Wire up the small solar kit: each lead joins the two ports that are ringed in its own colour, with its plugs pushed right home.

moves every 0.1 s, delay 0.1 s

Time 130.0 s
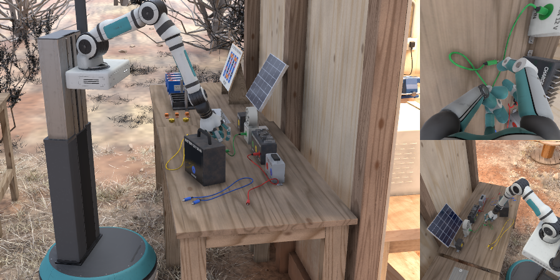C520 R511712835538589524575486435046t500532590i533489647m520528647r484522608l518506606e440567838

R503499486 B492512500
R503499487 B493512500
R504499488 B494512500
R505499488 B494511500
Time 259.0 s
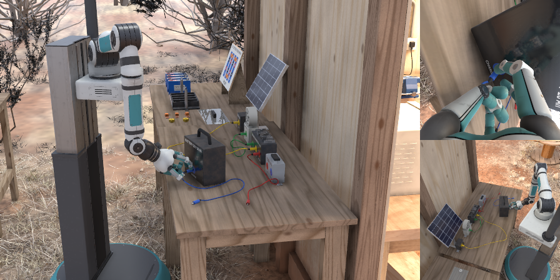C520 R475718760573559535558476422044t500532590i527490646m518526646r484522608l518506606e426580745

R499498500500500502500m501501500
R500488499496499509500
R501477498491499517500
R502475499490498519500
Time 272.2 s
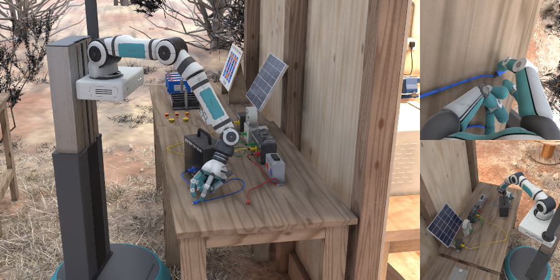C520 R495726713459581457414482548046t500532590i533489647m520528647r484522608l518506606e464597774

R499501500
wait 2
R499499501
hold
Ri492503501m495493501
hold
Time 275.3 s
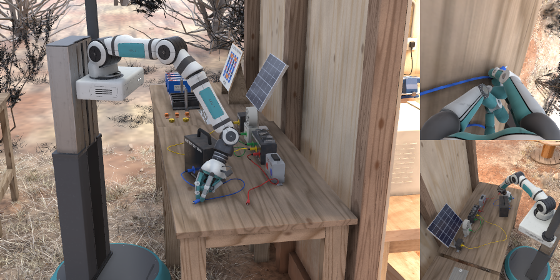C520 R495725713459581458414482547032t500532591i511494649m505512649r484522608l518506606e464596774

R499489501i495504498m498493498
R499495501
hold
hold
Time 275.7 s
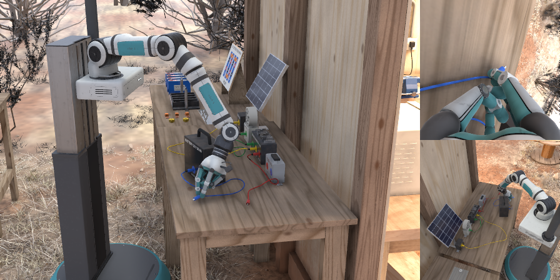C520 R495721713460581458414482547031t500532590i509493649m503511650r484522608l518506606e463593774

hold
hold
R498499500
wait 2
R499499500
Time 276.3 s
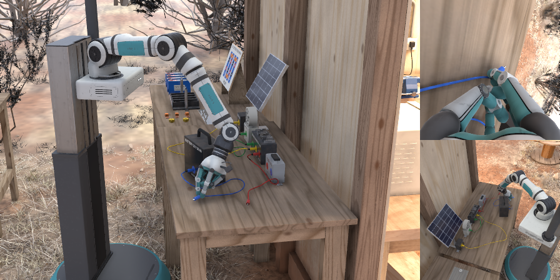C520 R494721713459581458414482547031t500532591i509493649m503510650r484522608l518506606e463593774

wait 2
R505488501499505496500
R511477503498511491500
R518471505498518485500
R523473507498523481500
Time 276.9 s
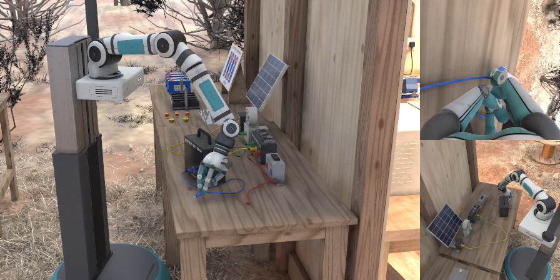C520 R497716713462583460417488554031t500532590i509493649m503510650r484522608l518506606e463589775

R528475507499526480500
R528478508500527481500
R528480509501528482500
R527483511502529482500
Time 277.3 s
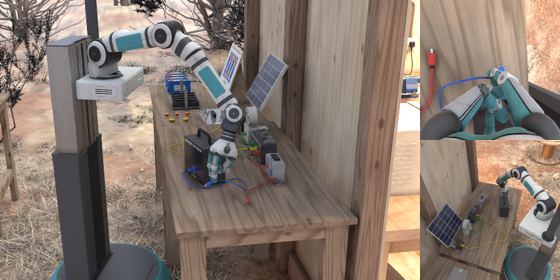C520 R507707716472591469438507578031t500532591i509493649m503510650r484522608l518506606e461581776

R527485513503529483500
R525488515505529485500
R523491518507530487500
R521494520509530489500
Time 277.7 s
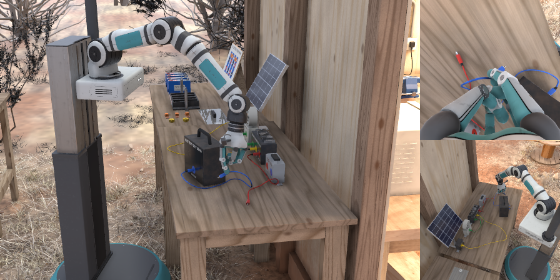C520 R521700723487598484486514598031t500532590i509493649m503510650r484522608l518506606e460578776

R519496522510530490500
R518498522511531491500
R517499520512531493500
R517500517512530494500
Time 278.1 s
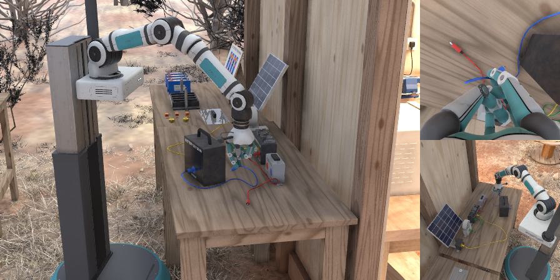C520 R531699732498600502533499594031t500532591i509493649m503510650r484522608l518506606e460578776

R519500512512530494500
R520500507513530493500
R521500499512531493500
R521500492512531494500
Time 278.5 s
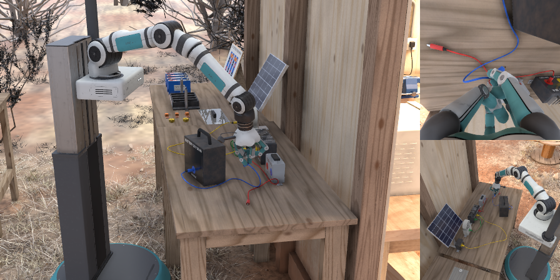C520 R540699738512598518571479568030t500532590i509493649m503510650r484522608l518506606e460582774

R520500489512530494500
R517501490513530494500
R512503493514530496500
R506505497515529497500
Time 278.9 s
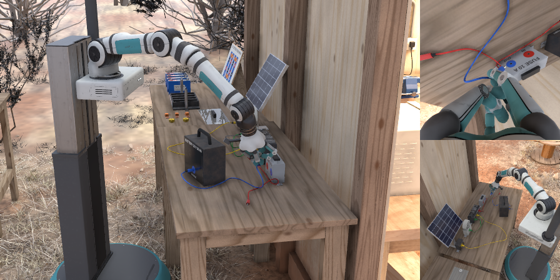C520 R550699735530592526590464524031t500532591i508493649m503510650r484522608l518506606e459589770

R501507504517529499500
R496507509519528501500
R492509514519527503500
R490511517520526504500
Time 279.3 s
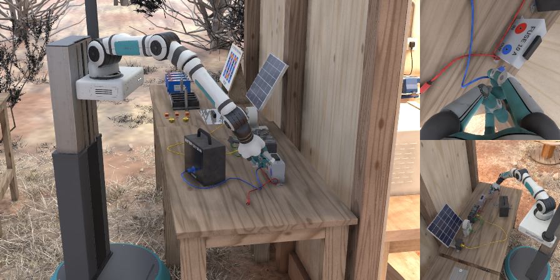C520 R551702736543584532590464474031t500532590i508493649m503510650r484522608l518506606e458591767

R489512520520525504500
R489513520520525505500
R489514520521525506500
R489516521521525507500
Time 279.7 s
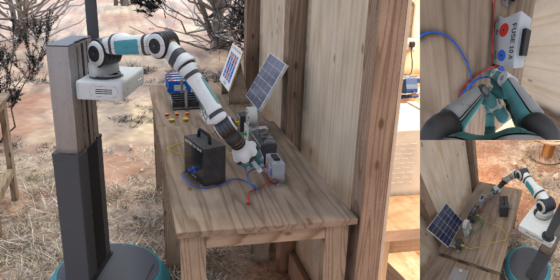C520 R547708744551577538573484433031t500532590i508493649m503510650r484522608l518506606e457589766

R492516520518522507500
R497514517515519506500
R503511513511514505500
R508507510508509503500
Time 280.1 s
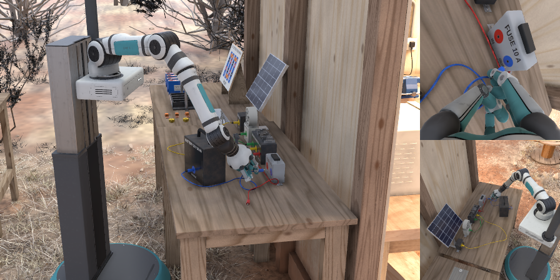C520 R544715752557572540546513412031t500532591i508493649m503510650r484522608l518506606e458591767

R506503506504504501500
hold
hold
R499499500
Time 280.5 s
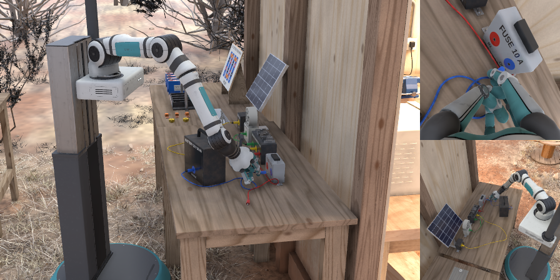C520 R547717754558571541538521410031t500532590i508493649m503510650r484522608l518506606e459593768

hold
hold
hold
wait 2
R501498501
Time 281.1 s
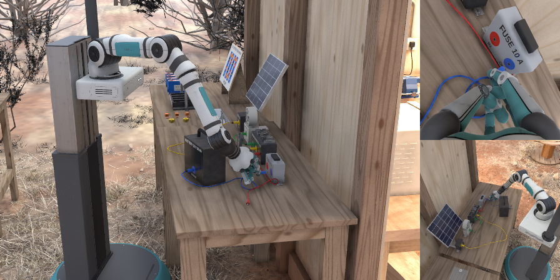C520 R547717754558571541538520410030t500532590i508493649m503510650r484522608l518506606e459594768

R502498501500500501500
R503499501
R504499501500500501500
R503499501
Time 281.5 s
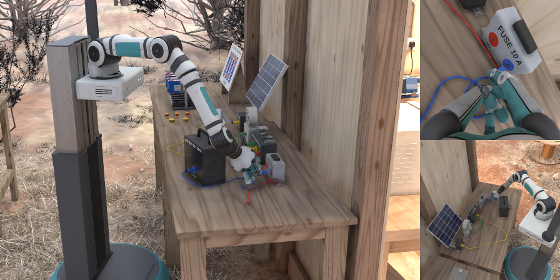C520 R548717755557571541538521410031t500532591i508493649m503510650r484522608l518506606e459594768

R503498501
R503499501
R504499501
R504499501500501498500
